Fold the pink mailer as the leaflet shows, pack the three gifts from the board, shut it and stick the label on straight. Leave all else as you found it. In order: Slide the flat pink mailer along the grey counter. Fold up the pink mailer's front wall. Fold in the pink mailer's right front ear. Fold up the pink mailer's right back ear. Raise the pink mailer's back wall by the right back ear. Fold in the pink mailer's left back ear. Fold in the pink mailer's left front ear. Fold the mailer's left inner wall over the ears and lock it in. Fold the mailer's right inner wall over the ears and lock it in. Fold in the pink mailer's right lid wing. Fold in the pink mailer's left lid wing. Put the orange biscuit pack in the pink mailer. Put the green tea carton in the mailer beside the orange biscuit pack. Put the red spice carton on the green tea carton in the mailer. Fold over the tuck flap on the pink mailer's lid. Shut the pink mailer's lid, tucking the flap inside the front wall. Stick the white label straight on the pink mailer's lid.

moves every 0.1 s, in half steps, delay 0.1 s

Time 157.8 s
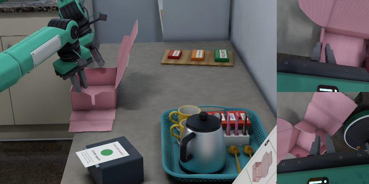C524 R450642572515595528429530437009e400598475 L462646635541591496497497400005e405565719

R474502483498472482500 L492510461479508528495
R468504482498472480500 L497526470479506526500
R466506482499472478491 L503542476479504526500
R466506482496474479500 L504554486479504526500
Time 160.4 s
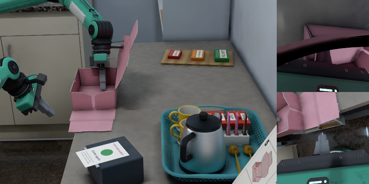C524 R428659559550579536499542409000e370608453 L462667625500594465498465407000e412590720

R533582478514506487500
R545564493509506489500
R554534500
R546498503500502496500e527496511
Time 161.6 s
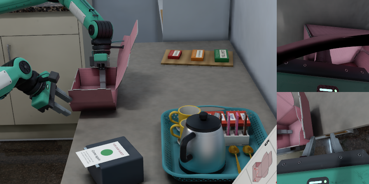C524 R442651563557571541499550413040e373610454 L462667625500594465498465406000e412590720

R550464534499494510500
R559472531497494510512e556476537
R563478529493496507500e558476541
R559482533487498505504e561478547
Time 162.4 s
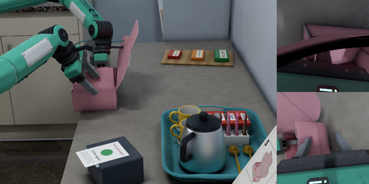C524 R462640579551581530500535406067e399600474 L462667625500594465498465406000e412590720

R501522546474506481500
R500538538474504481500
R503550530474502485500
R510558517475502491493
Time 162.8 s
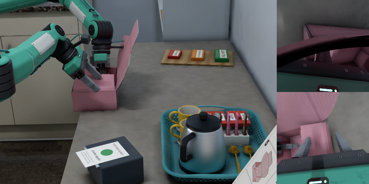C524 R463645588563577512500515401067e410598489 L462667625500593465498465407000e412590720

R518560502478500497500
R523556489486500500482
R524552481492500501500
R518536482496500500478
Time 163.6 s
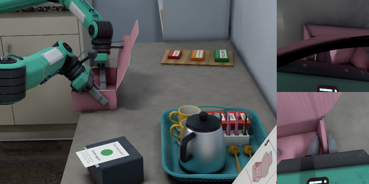C524 R468660587565576501501501400022e415603497 L462667625500593464498464407000e412590720

R505496494
hold
hold
hold
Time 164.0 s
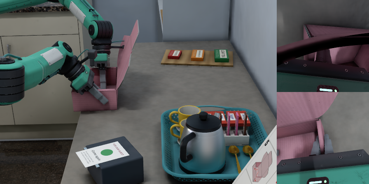C524 R468659586565576500500500400009e414603496 L462667625500594465498465406000e412590720

R504510502
R502520504
R502532504500502502504
R502542504
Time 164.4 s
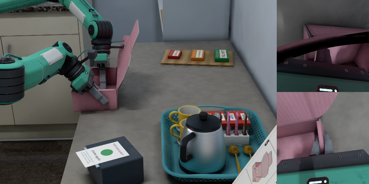C524 R468660586565576500500500400010e415603496 L462667625501594465498465406000e412590720

R504542502500502500490
R504538502
R504538502
R504538502500502498504
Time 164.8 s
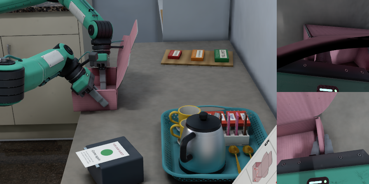C524 R468662586564577500500500400009e415604497 L462667625501594465498465406000e412590719

hold
hold
hold
hold
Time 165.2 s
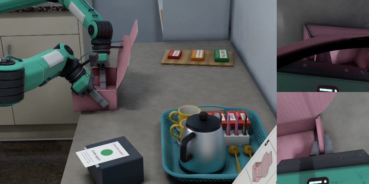C524 R468662586563578500500500400009e415604497 L462667625501594465498465406000e412590719

R510528503500500496511
R512518503500498496518
R504482502500498500500e500480498
R494444499499500506500
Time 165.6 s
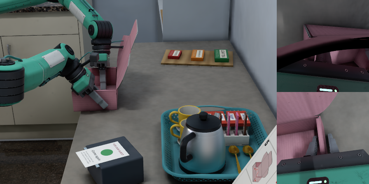C524 R468662586561579501502500400027e415604496 L462667625501593464498465407000e412590719

R482420500500502516500 L496524504
R476424501499500524492 L500516504
R484436500503498525500 L520514504504500500500e512500481
R494446497508496521489 L544514503
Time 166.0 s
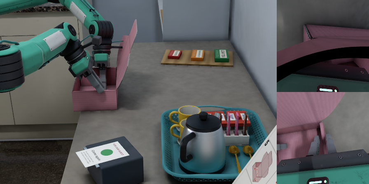C524 R465647586549587501502500400019e414594496 L463667625499594465499465406000e412590720

R510456487518492514500 L550516502502498498500
R518464482527488509493 L544516503
R523470476531486508500 L532516502
R525478477531486508500 L520518500
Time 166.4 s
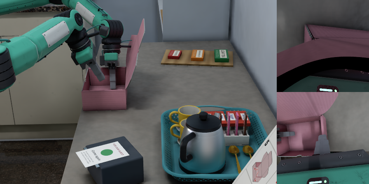C524 R467638583539590518509516402000e410592489 L472667625500594465499465406000e415591715

R525486477527488511500 L510522501
R527492477524490515500 L502526502
R529496477522494519500
R529500477522494521500 L500526502502498500500
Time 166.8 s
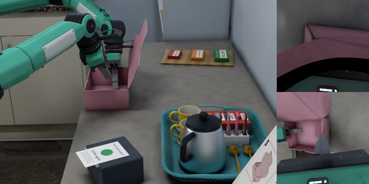C524 R472634578528587540514537408000e405597481 L474667625500594465499465406000e415592714

R531498479519496524500
R531498477519498528500
R531498479517498530500
R533500478514498532500
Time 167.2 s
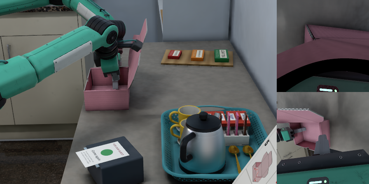C524 R479634573510584553508553415000e405602481 L474667625500594465500465406000e415592714

R535498478514500534500
R530500481510500531500
R517500490506500519500
hold
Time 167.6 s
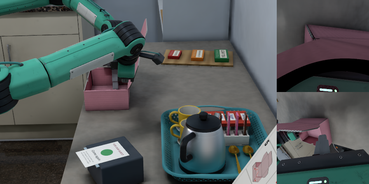C524 R486633568490579561495561421000e410605489 L474667625500594465500465406000e415592714

hold
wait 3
R500502500
hold
hold
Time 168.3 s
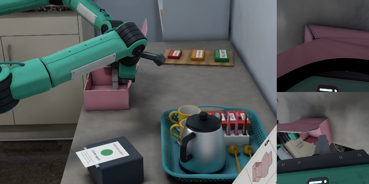C524 R485633568490578561494561421000e411605490 L474667625500594465500465406000e415592714

hold
R532516502512504497500
R560528505523508495500
R553528528519506496500
R527512549508502497500
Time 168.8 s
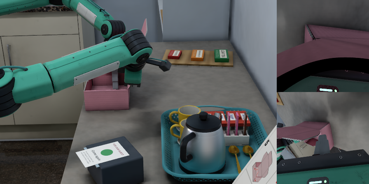C524 R492636569493573568493568427000e412609492 L474667625500594465500465406000e415592714

R485496545
R453482527498502498500
R438478527495500491500e475484455
R439478537490498483500e478478461 L500526500
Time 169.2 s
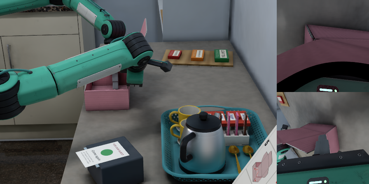C524 R490636576495571570493570429000e412610493 L474667625500594465500465406000e415592714

R452482551487500476500
R469484557485500472500
R484492549485500470500
R497498540486502468500
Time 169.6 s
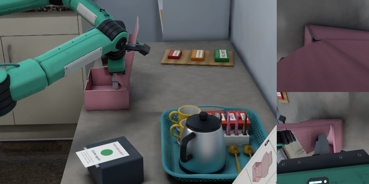C524 R481633586508577563505563422000e410605488 L474667625500594465500465406000e415592714

R505500531488502468500
R507502527488502468500
R509504523485504470500
R511506523483506472500
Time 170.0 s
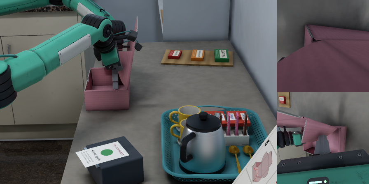C524 R481633592528579554517552416000e410601488 L474667625500594465500465406000e415592714

R516508522481510474500
R520508520481512474500
R522508517479512475500
R525510513480512478500
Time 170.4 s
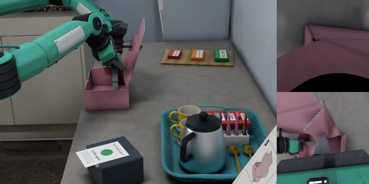C524 R484634597548577541521535409000e413597493 L474667625500594465500465406000e415592714

R529512509488508484500
R530512505
R520508500
R502502498
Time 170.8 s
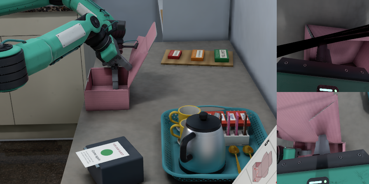C524 R489636599559575530519524405000e416595499 L474667625500594465500465406000e415592714

R471490491504498504500e490492481
R444480481507496509500e479488459 L500522502
R433476470508496515500e473488453 L498498498
R432476464508496521500 L498468496502502498500
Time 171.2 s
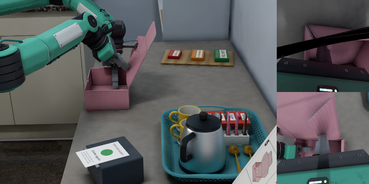C524 R484634597556576533519527406000e414594495 L474667625500594465500465406000e415592714

R427472465505496525500 L496434498500502496500e494460501
R423474473499498524500 L489410505503502490500e487448511
R434506496492504521500 L484404516505500478500e472444529
R451544523482508518500 L483410528506500468500e461446544
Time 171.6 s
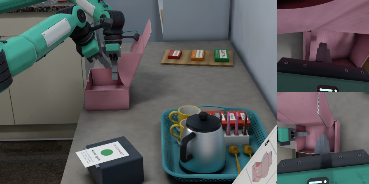C524 R469629590542583537516533407000e408591485 L473655625502594467498467406000e413584716

R467576539476510515500 L484430549504500464500e449454557
R481590540476510513500 L487448561500500464500
R492600531482506520500 L490464567499500472500
R502600520487504525500 L492474566498500480500
